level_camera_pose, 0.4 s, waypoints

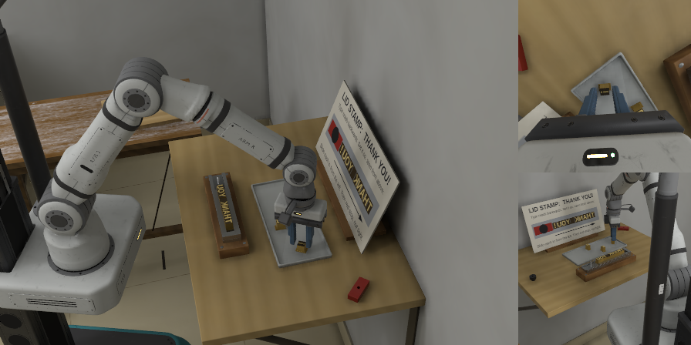R 39 1201 1177, 0 100 -1, -94 0 33, 28. Camera 1242, -3 64 77, 100 5 0
R510800544500600499406500533028

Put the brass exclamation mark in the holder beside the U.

R510803544500600499406500533029
